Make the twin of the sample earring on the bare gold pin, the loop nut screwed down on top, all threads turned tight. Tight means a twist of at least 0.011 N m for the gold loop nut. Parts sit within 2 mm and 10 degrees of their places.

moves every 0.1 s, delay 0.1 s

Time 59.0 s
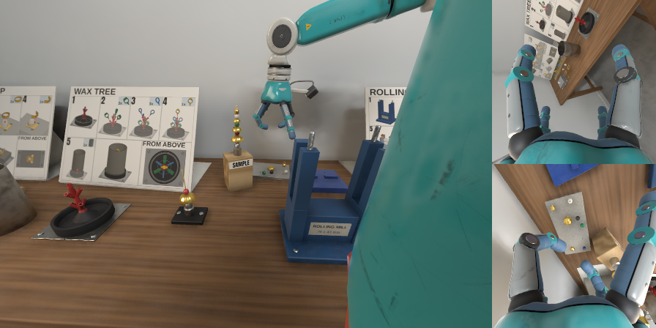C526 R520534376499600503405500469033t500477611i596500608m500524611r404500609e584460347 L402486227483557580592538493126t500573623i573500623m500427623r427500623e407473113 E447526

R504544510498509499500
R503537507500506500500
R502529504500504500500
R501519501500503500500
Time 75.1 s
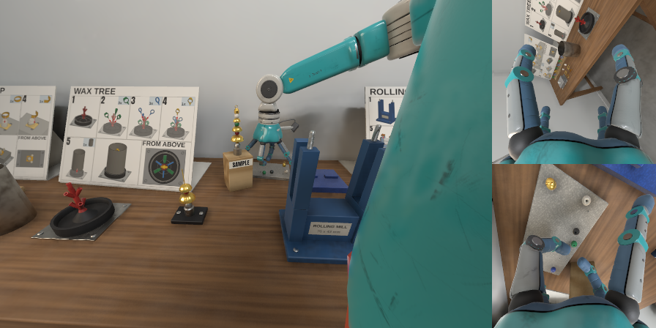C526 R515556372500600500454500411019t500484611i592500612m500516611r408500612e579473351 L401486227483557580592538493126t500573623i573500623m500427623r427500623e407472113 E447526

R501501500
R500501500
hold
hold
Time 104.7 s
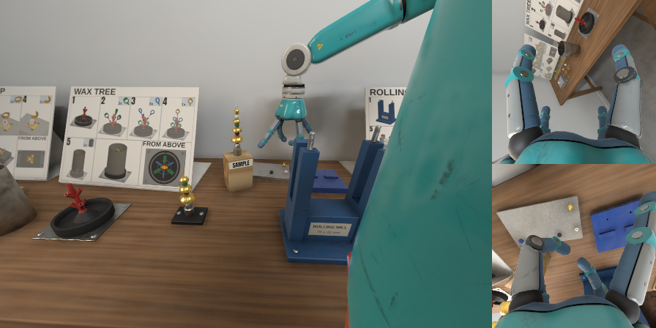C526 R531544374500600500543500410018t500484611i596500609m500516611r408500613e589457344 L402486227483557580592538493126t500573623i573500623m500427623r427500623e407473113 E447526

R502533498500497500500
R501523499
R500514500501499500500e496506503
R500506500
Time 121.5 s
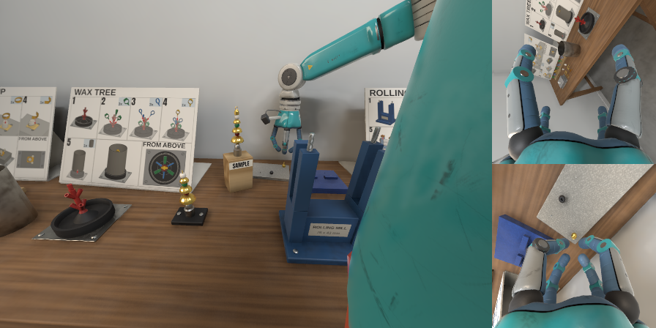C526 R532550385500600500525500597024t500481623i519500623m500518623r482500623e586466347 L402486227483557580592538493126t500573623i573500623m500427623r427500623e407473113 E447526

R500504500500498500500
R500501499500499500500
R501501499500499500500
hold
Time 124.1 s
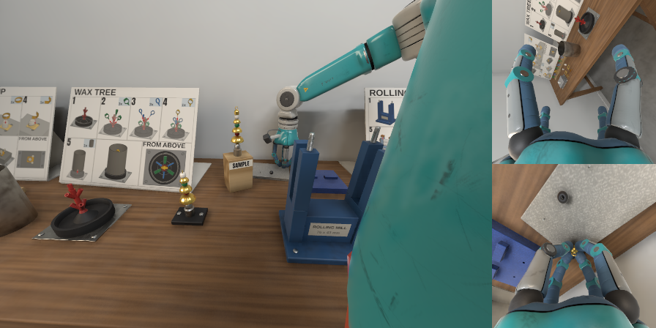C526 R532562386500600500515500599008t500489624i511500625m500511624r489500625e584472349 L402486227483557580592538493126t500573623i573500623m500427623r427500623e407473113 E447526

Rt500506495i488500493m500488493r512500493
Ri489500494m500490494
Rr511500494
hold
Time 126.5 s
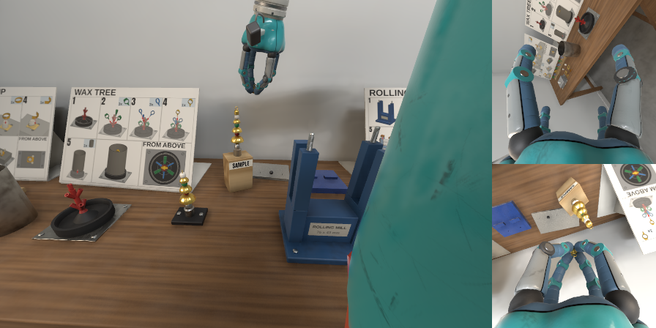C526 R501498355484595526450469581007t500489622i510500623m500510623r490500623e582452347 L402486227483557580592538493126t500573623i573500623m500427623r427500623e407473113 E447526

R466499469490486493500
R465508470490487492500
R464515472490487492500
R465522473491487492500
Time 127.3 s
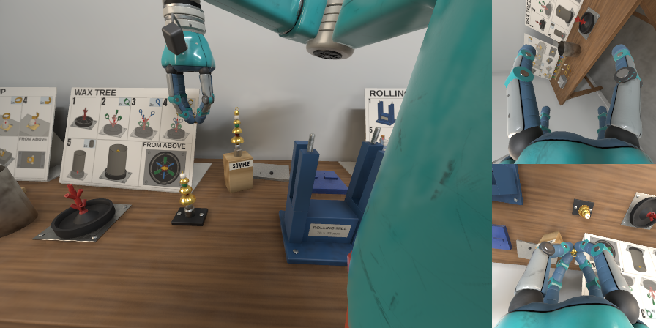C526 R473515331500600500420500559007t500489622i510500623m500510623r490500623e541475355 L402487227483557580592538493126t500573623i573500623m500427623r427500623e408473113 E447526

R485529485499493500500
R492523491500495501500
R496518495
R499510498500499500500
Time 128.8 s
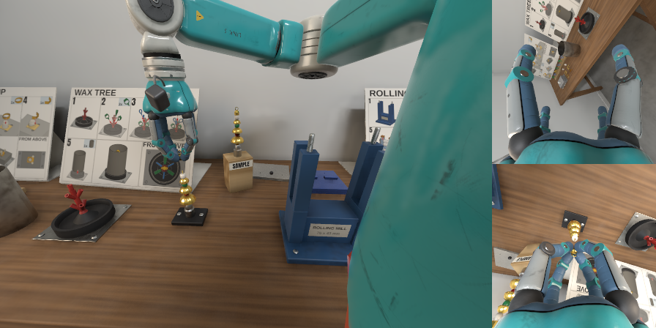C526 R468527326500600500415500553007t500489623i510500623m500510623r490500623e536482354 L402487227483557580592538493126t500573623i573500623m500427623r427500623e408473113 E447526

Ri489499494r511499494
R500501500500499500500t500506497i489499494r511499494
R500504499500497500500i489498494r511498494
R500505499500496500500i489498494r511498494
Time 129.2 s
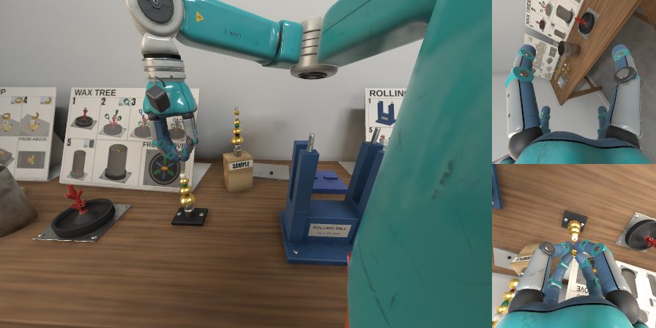C526 R468529326500600500414500550007t500489623i510500623m500510623r490500623e536483354 L402487227483557580592538493126t500573623i573500623m500427623r427500623e408473113 E447526

R500504499500496500500i489498494r511498494
R500504499500497500500i489498494r511498494
R501505499500497500500i489498494r511498494
R501505500i489498494r511498494
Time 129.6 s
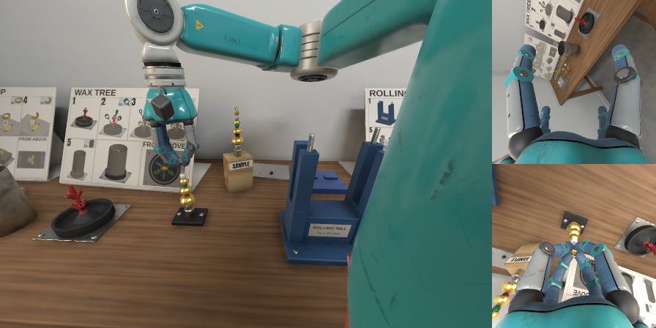C526 R468531326500600500411501547007t500489623i510500623m500510623r490500623e536484354 L402487227483557580592538493126t500573623i573500623m500427623r427500623e408473113 E447526

R501504500i489498494r511498494
R500503500i489498494r511498494
R500502500i489498494r511498494
R501501499i489498494r511498494
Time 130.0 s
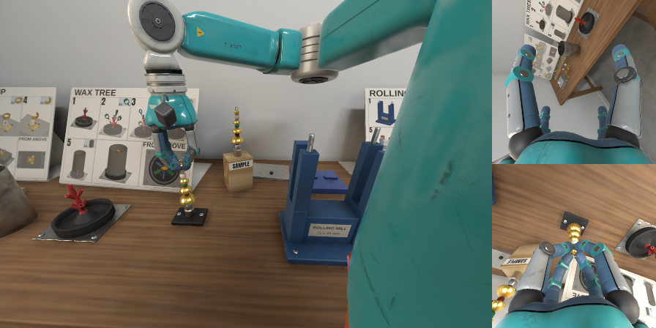C526 R468533326500600500411501546007t500489623i510500623m500510623r490500623e536485353 L402487227483557580592538493126t500573623i573500623m500427623r427500623e408473113 E447526

R501501499i489498494r511498494
R501501500i489498494r511498494
R500501500i489498494r511498494
R500501500i489498494r511498494
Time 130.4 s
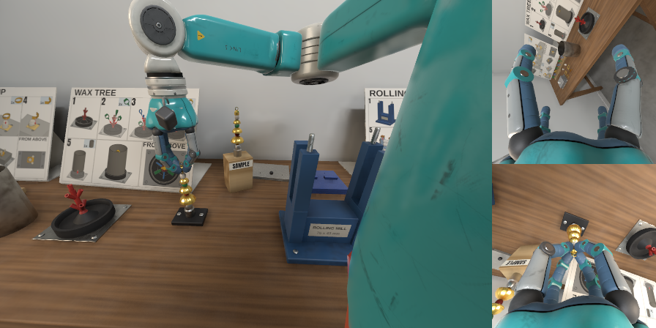C526 R468534326500600499411501546007t500489623i510500623m500510623r490500623e536485353 L402487227483557580592538493126t500573623i573500623m500427623r427500623e408473113 E447526

R501501500i489498494r511498494
R501501499i489498494r511498494
R501501499i489498494r511498494
R501501499i489498494r511498494
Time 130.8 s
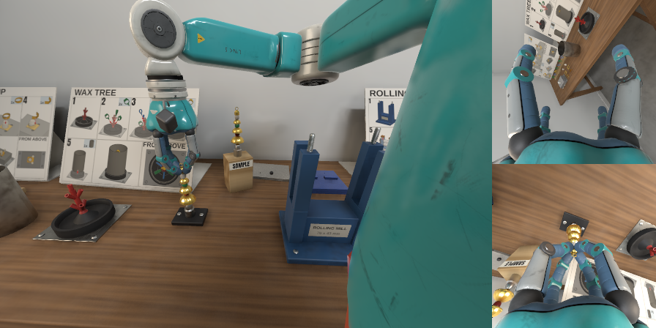C526 R468534326500600500411500546007t500490623i510500623m500510623r490500623e536486353 L402487227483557580592538493126t500573623i573500623m500427623r427500623e408473113 E447526

R501498499i489498494r511498494
Ri489498494r511498494
Ri489498494r511498494
Ri489498494r511498494
Ri489498494r511498494
Ri489498494r511498494
R501499499500510500500i489498494r511498494
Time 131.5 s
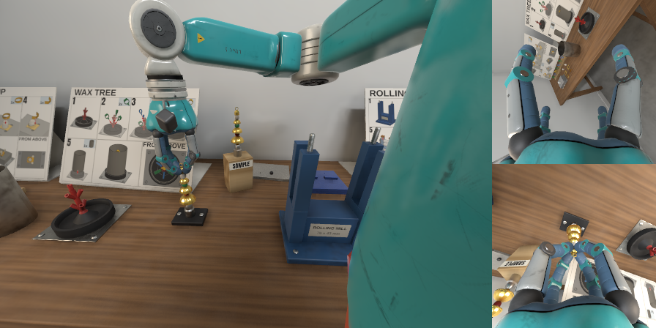C526 R468534326500600500411500546007t500490623i510500623m500510623r490500623e536485353 L402487227483557580592538493126t500573623i573500623m500427623r427500623e408473113 E447526

R501499499501530500500i489498494r511498494
R501500499501546500500i489498494r511498494
R501500500500551500500i489498494r511498494
R501500500499552500500i489498494r511498494
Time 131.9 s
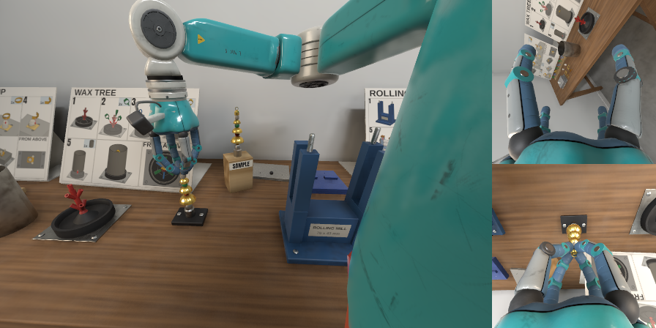C526 R468534326500600500450500587007t500490623i510500623m500510623r490500623e536487353 L402487227483557580592538493126t500573623i573500623m500427623r427500623e408473113 E447526

R501500499500553499500i489498494r511498494
R501500499500553499500i489498494r511498494
R501500500500553500500i489498494r511498494
R501499500500553500500i489498494r511498494e501511497
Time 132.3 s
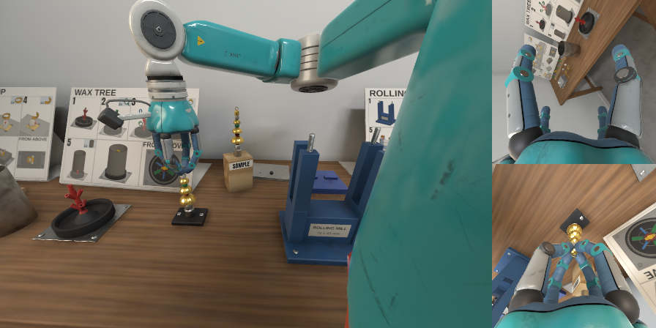C526 R468534326500600500535500594007t500489623i510500623m500510623r490500623e536490352 L402487227483557580592538493126t500573623i573500623m500427623r427500623e408473113 E447526

R501499500500553499500i489498494r511498494
R501500500500553499500i489498494r511498494e499499500
R501500500500553500500i489498494r511498494
R501499500500553500500i489498494r511498494
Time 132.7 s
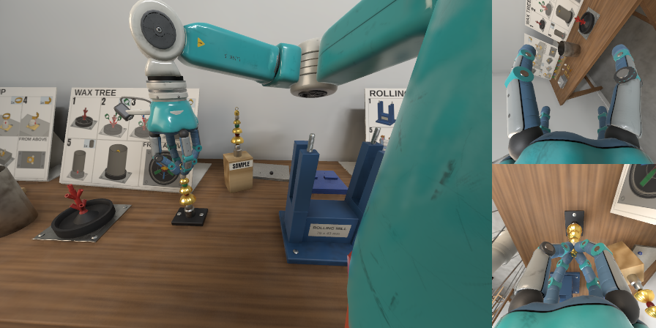C526 R468534326500600500586500551007t500489623i510500623m500510623r490500623e536491352 L402487226483557580592538493126t500573623i573500623m500427623r427500623e408473113 E447526

R501499500500553499500i489498494r511498494
R501499500500552499500i489498494r511498494e499499500
R501499500501553500500i489498495r511498494e500493502
R501499500501553500500i489498495r511498494
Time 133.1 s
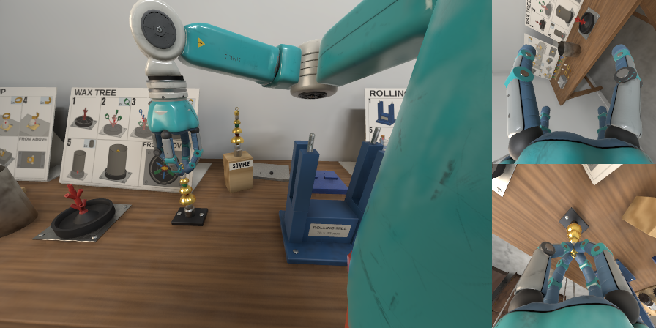C526 R468534326500600500597500476007t500489623i510500623m500510623r490500623e536491352 L402487227483557580592538493126t500573623i573500623m500427623r427500623e408473113 E447526

R501499500500553499500i490498495r511498494
R501500500499553499500i490498494r511498494e500500500
R501500500500552500500i490498494r511498494e500495501
R501499500500552500500i490498495r511498494
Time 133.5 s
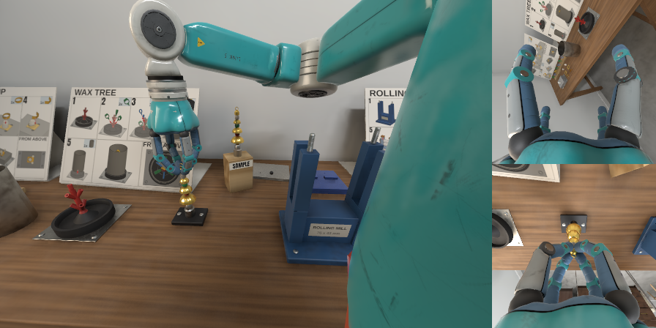C526 R468534326500600500553500415007t500489623i510500623m500510623r490500623e536491352 L402487227483557580592538493126t500573623i573500623m500427623r427500623e408473113 E447526

R501499500500553500500i490498495r511498494
R501499500500553499500i490498495r511498494e499504499
R501499500500553499500i490498495m500491496r511498494e499496501
R501499500500553499500i490498495r511498494
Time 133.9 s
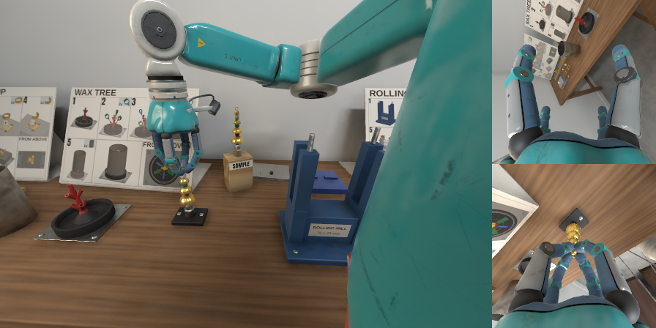C526 R468534326500600500479500402007t500490623i510500623m500510623r490500623e536491352 L402487227483557580592538493126t500573623i573500623m500427623r427500623e408473113 E447526

R501499500500553500500t500506497i490498495r511498494
R501500500500543500500t500503498i494499497m500495497r506499497
R501499500500523500500t500501500i499500500m500499500r501500500
Rt500498500i501500500m500501500r499500500
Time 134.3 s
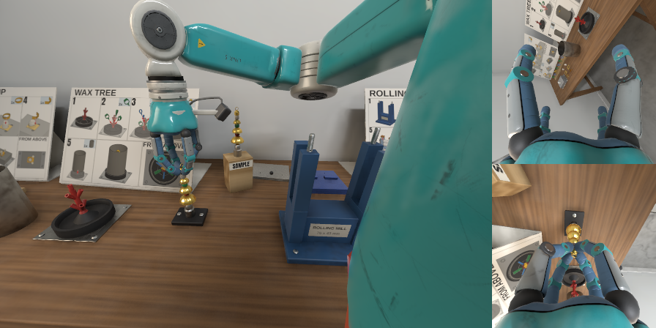C526 R468534326500600500428500431009t500489623i511500624m500511624r489500624e536493351 L402487227483557580592538493126t500573623i573500623m500427623r427500623e408473113 E447526

Rt500497500i503500500m500502500r497500500
Rt500496499i504500499m500504499r496500499
Rt500494500i507500499m500507499r493500499
Ri506500500r494500500
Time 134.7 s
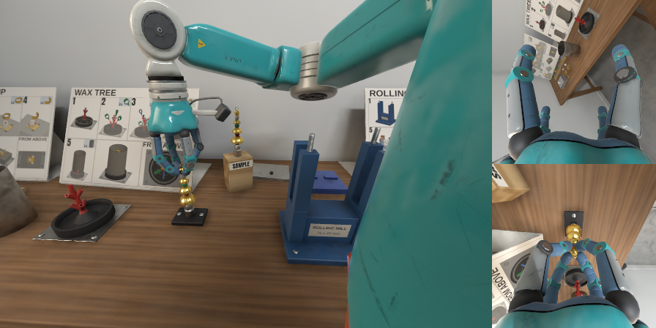C526 R468534326500600500428500431015t500485622i514500623m500514623r486500623e536493351 L402487227483557580592538493126t500573623i573500623m500427623r427500623e408473113 E447526

Rt500497501m500504500
hold
hold
R501499499500478500500
R501499499500455500500
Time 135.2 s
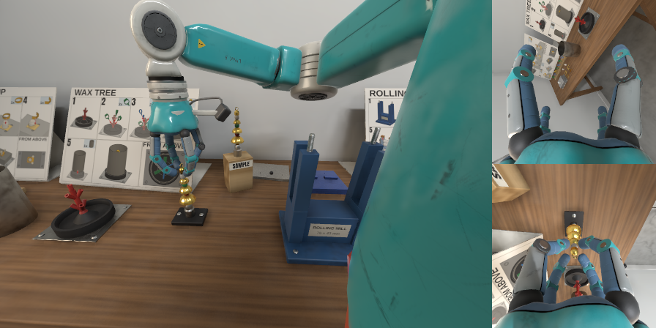C526 R468534326500600500430500429022t500482623i518500623m500518623r482500623e536492352 L402487227483557580592538493126t500573623i573500623m500427623r427500623e408473113 E447526

R500498499500445501500
R500499500500445501500
R500499500500444501500
R500499500500445500500
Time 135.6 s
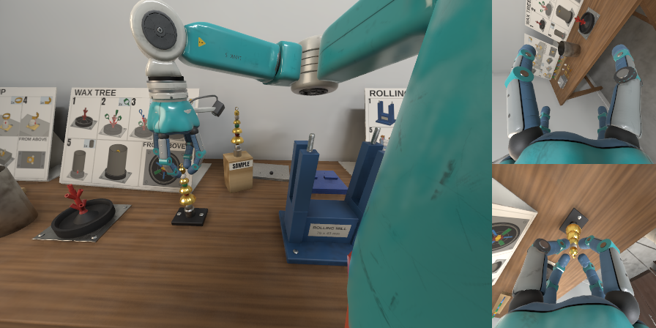C526 R468535326500600500512500401022t500482623i518500623m500518623r482500623e536489352 L402487227483557580592538493126t500573623i573500623m500427623r427500623e408473113 E447526

R501498499500445500500
R501498499500445501500
R500499499500444501500
R500499500500444501500
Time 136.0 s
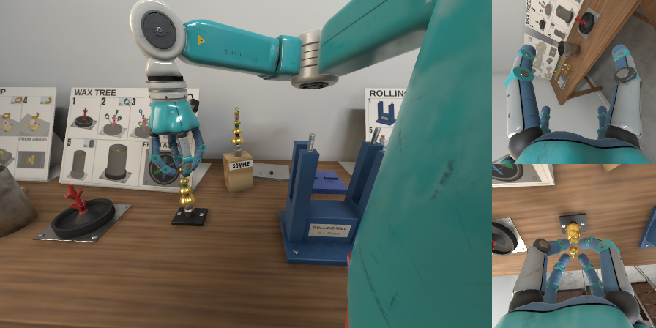C526 R468534326500600500580500441022t500482623i518500623m500518623r482500623e536486353 L402487227483557580592538493126t500573623i573500623m500427623r427500623e408473113 E447526

R501499500500445501500
R501498500500445501500
R500498499500444501500
R500499499500444500500
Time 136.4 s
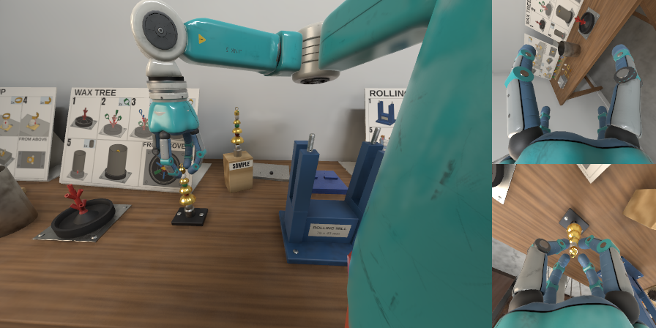C526 R468534326500600500598500518022t500482623i518500623m500518623r482500623e536484354 L402487227483557580592538493126t500573623i573500623m500427623r427500623e408473113 E447526

R500499500500445500500
R501499500500445501500
R501499500500445501500
R501498499500444501500
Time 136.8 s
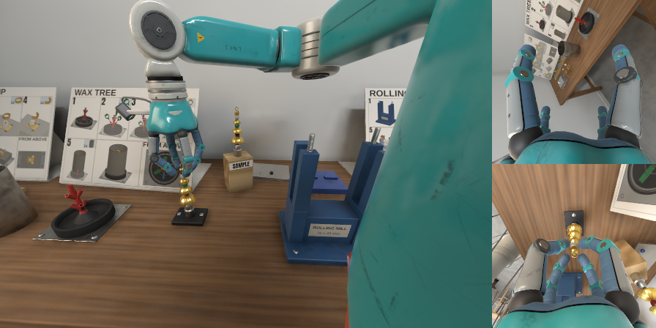C526 R468535326500600500563500578022t500482623i518500623m500518623r482500623e536482354 L402487227483557580592538493126t500573623i573500623m500427623r427500623e408473113 E447526

R500498500500445501500
R500499500500445501500
R500499500500444500500
R501499499500444500500
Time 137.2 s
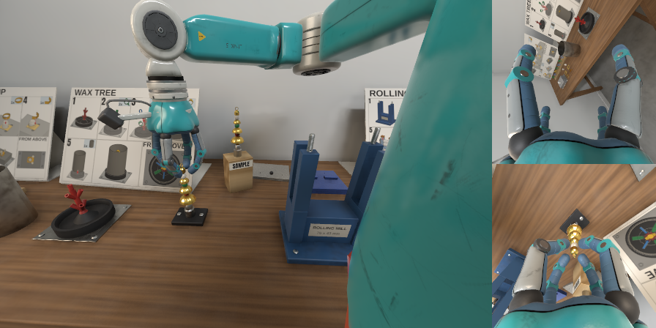C526 R468535326500600500487500599022t500482623i518500623m500518623r482500623e536480354 L402487227483557580592538493126t500573623i573500623m500427623r427500623e408473113 E447526

R501499499500445501500
R500498500500445501500
R500498500500445501500
R500499499500444501500t500504500i496500500m500496500r504500500
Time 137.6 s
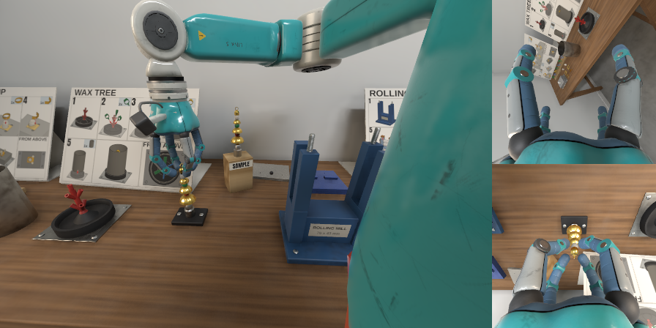C526 R468534326500600500419500558022t500482623i518500623m500518623r482500623e536479354 L402487227483557580592538493126t500573623i573500623m500427623r427500623e408473113 E447526

R501499499500444500500t500505500i495500500r505500500
R501499500501448500500t500505500m500495500r505500500
R500498500500467500500t500505500i495500500m500495500r506500500
R500498500500491500500t500505500i495500500m500495500r505500500
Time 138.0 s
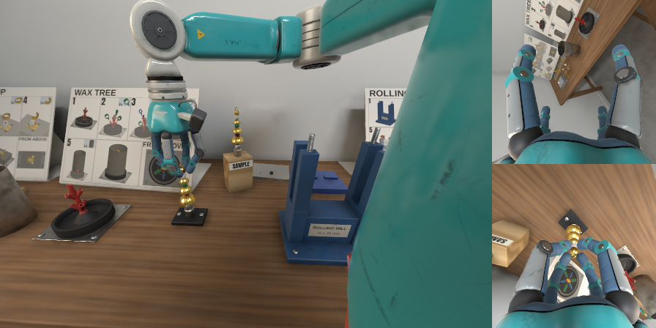C526 R468535326500600500401500486014t500487623i514500623m500514623r486500623e536477355 L402487227483557580592538493126t500573623i573500623m500427623r427500623e408473113 E447526

R501499500500521500500t500505500i495500500m500495500r506500500
R501499499500544500500t500500499i495500500m500495500r506500500
R500499499500554500500t500502499i498500499m500498499r503500499
R500499499500555499500t500506497i493500496m500492496r508500495
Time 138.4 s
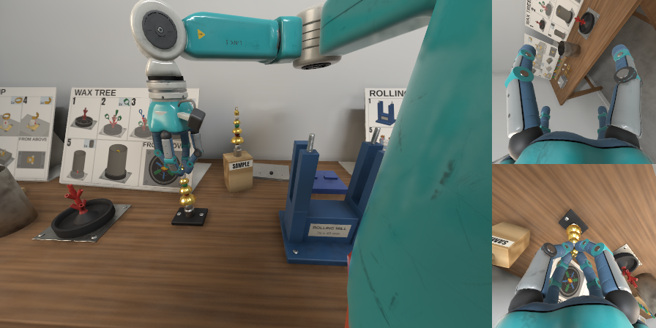C526 R468534326500600500403500524009t500489624i511500624m500511624r489500625e536478354 L402487227483557580592538493126t500573623i573500623m500427623r427500623e408473113 E447526

R501500499500555499500t500509495i489500493m500489493r512500492e500501500
R501499500500556500500t500508496i490500494
R501498500500556500500r511500494
R501498500500556500500
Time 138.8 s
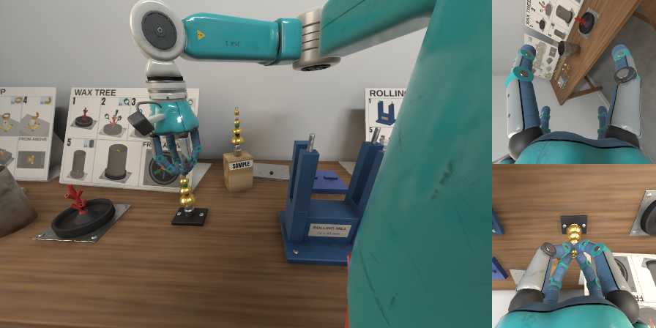C526 R468535326500600500460500592007t500490623i510500623m500510623r490500623e536479354 L402487227483557580592538493126t500573623i573500623m500427623r427500623e408473113 E447526

R500498500500555499500m500490495
R501498499500556499500
R501498499500556500500
R501499500500555500500
